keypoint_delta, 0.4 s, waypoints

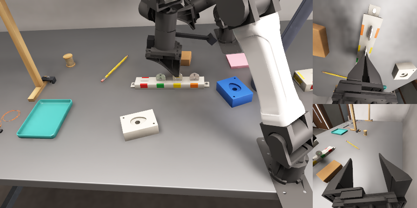R 7 388 972, -91 25 -33, -37 -14 92, 75. L 20 466 667, -13 99 0, -11 -2 -99, 1. Camera 513, -6 66 75, 100 9 0

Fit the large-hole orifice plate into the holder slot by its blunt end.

R500500500 L500503496499500511498499503
